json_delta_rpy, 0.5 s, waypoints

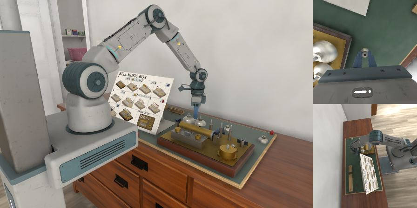R 612 -114 76, 1 1 -100, 91 41 1, 17. Base. Camera -273 -589 462, 72 62 -31, 65 -76 0

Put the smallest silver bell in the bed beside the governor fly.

{"arm": {"position": {"x": -77.1, "y": -161.6, "z": 87.1}, "rotation": {"roll": 0.0, "pitch": 0.1, "yaw": -0.1}, "grip": 0.00}, "base": {"forward": -0.1, "left": 0.0, "turn_left": 0.0}}
